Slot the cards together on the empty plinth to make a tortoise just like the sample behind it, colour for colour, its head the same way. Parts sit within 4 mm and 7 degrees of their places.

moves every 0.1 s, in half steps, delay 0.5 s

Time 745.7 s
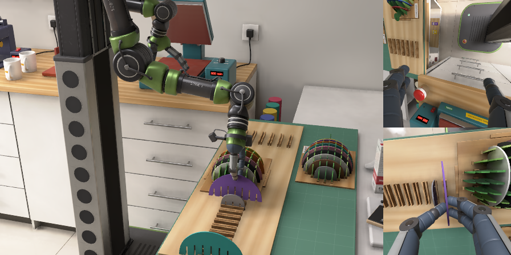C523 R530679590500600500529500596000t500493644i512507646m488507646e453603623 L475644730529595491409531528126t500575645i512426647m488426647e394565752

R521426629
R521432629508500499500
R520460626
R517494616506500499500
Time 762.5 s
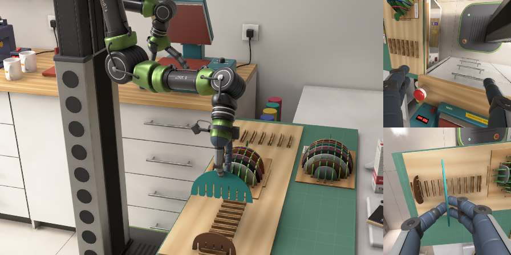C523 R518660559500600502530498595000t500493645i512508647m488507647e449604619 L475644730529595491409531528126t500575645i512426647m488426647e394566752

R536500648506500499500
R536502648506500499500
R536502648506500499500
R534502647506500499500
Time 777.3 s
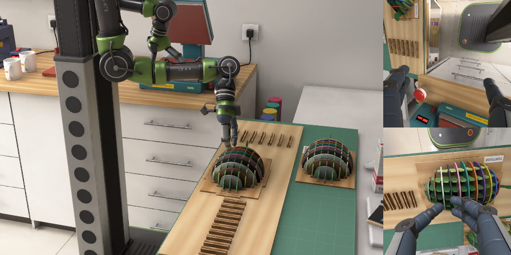C523 R526669623516599498530497595012t500485646i512514646m488514647e437605627 L475644730529595491409531528126t500575645i512426647m488426647e394566752

hold
R497498498t500499500i500501500
R483492482t500491500i500509500m500509500
R466484462500500497500t500484500i500516500m500516500
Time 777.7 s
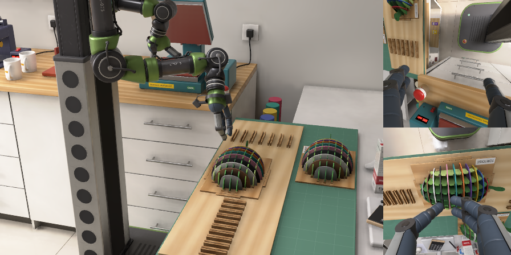C523 R524666628522597493529500596012t500485646i512514646m488514647e434605626 L475644730529595491409531528126t500575645i512426647m488426647e394565752

R449476439
R437470424498502496500
R430468417498502496500
R427466414496502495500
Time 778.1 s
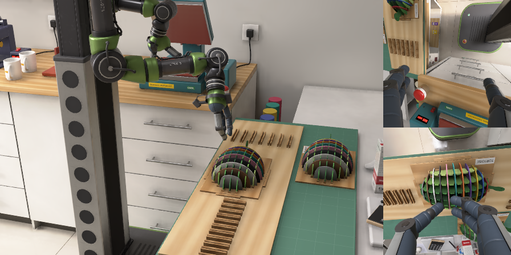C523 R524666628522597493529500596016t500483646i512516646m488516647e434605626 L475644730529595491409531528126t500575645i512426647m488426647e394565752

R425466413496500495500i500501500
R426466412496500495500
R426466412496500495500
R428466416496500495500
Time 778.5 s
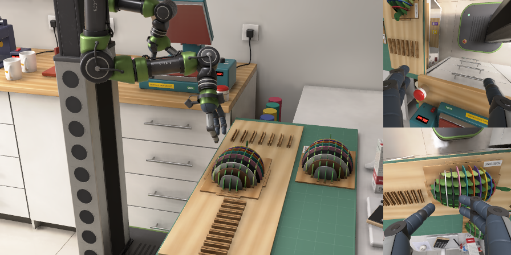C523 R515662617524597493530499595043t500469646i512530647m488530647e422604624 L475644730529595491409531528126t500575645i512426647m488426647e394565752

R437470424496502495500
R449476439
R466484459
R483492480498500499500
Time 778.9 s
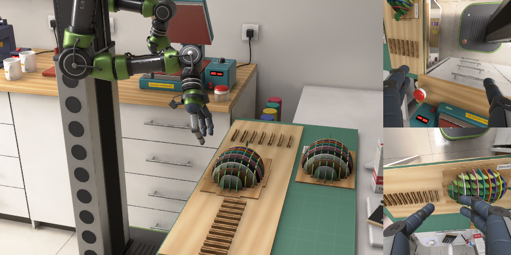C523 R504657604526596492530499595044t500469646i512530647m488530647e408601627 L475644730529595491409531528126t500575645i512426647m488426647e394565752

hold
R500500497
hold
hold
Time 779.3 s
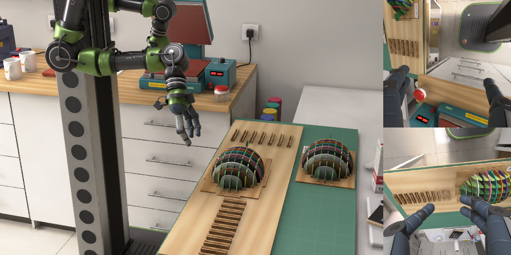C523 R495653593529595491530500595044t500469646i512530647m488530647e401598635 L475644730530595491409531528126t500575645i512426647m488426647e394565752

hold
hold
hold
hold
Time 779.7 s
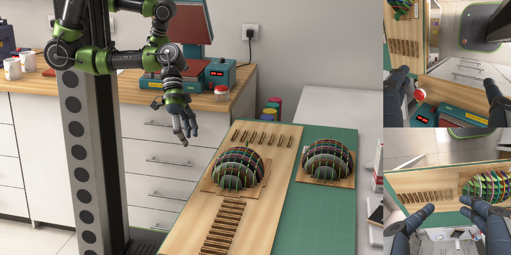C523 R494652592529595491530500595044t500469646i512530647m488530647e400598636 L475644730529595491409531528126t500575645i512426647m488426647e394565752

hold
hold
hold
hold
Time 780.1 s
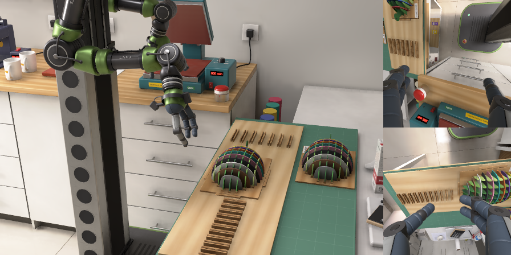C523 R494652592529595491530500595044t500469646i512530647m488530647e400598636 L475644730529595491409531528126t500575645i512426647m488426647e394565752

hold
hold
hold
hold
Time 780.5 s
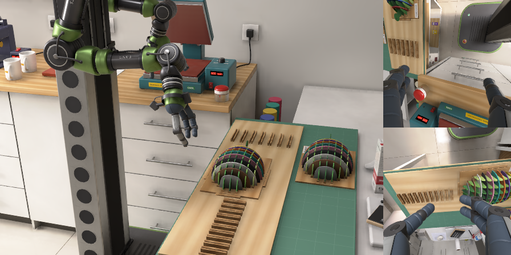C523 R494652592529595491530500595044t500469646i512530647m488530647e400598636 L475644730529595491409531528126t500575645i512426647m488426647e394565752

done
